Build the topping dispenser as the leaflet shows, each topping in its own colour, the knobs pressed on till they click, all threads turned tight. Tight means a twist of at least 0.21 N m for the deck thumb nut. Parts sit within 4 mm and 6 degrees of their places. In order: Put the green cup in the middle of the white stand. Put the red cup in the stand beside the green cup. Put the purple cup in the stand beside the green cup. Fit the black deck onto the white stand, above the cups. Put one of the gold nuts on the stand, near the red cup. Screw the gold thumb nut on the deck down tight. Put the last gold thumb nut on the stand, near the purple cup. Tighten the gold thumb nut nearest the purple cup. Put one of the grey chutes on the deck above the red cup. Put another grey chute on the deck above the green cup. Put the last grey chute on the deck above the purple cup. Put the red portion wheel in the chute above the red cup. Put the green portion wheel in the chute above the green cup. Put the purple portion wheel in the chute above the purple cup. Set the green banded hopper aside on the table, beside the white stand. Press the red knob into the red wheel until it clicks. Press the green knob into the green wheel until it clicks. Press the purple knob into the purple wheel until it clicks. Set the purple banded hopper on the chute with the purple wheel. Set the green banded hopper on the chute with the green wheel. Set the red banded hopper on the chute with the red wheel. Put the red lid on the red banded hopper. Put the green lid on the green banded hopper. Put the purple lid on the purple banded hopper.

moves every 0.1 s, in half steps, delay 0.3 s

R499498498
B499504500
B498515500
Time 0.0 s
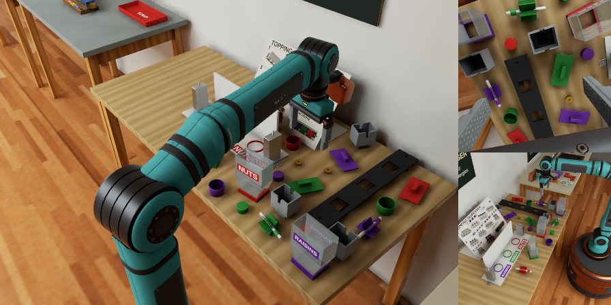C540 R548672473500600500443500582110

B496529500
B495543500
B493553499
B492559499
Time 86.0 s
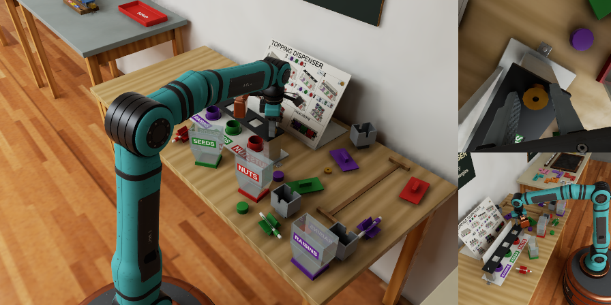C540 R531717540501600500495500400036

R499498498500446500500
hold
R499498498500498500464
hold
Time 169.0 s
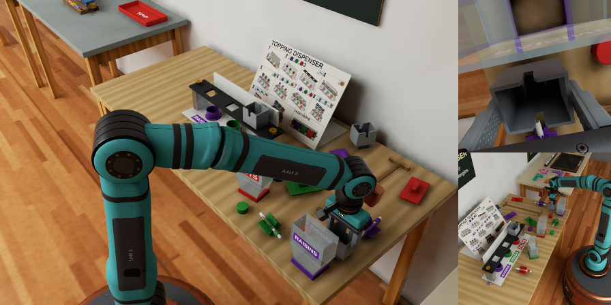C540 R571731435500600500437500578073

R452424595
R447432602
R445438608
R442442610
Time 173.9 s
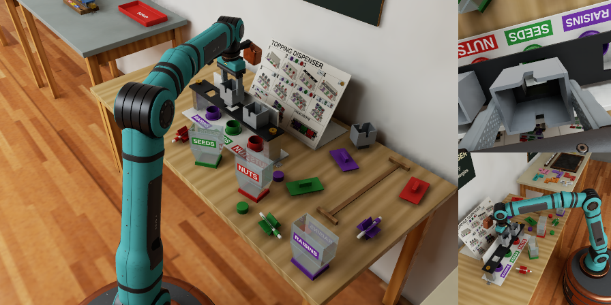C540 R496700584500600500439501579073

R501510497
R501508497
R501510497
R498510496
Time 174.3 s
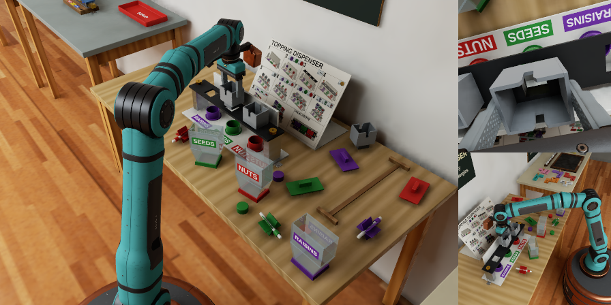C540 R496702584501600500439501579073

R498510496
R498508496
R501508497
R501510497
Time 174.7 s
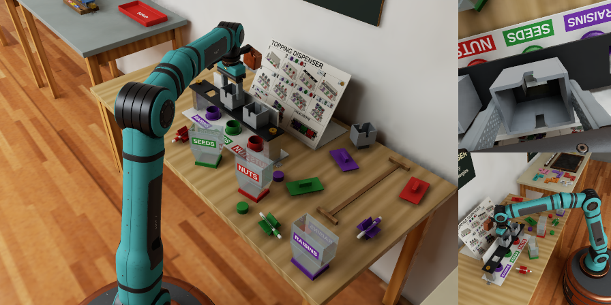C540 R496705584500600500439501579073

R501510497
R499510498
R499508498
R499508498
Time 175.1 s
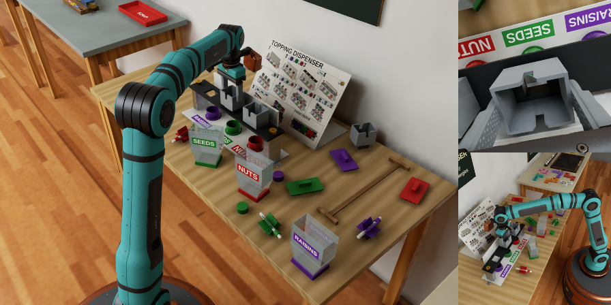C540 R497707584500600500439501579073

hold
R499496498
hold
hold
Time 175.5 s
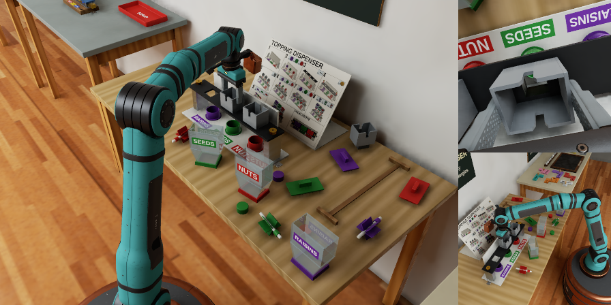C540 R496709584500600500439500579073

R500496496
hold
hold
R499496498500500500511
hold
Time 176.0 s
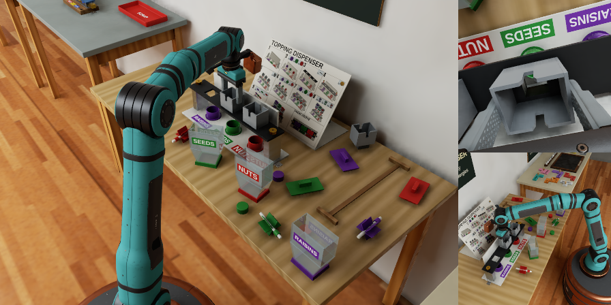C540 R496709584500600500439501579073

hold
hold
R501482497
R501464497
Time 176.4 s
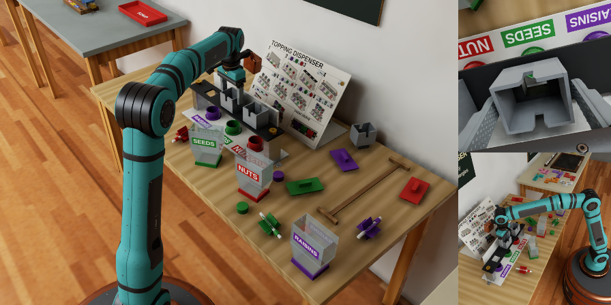C540 R496709584500600500439501579084

R501438497
R505420493500504500500
R526414481502512499500
R550418466503522501506
